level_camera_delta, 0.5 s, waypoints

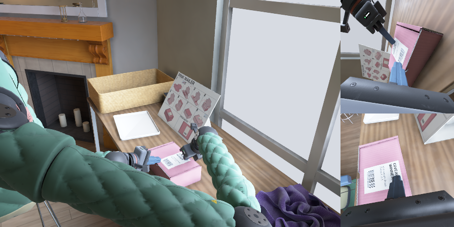R 70 705 990, -31 79 53, 86 0 51, 0. L -54 688 946, 70 38 61, -33 92 -20, 0. Base. Camera 796, 0 45 89, 100 0 0

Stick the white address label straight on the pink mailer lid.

R500507501500499500501 L576513566474518524501 B500500500
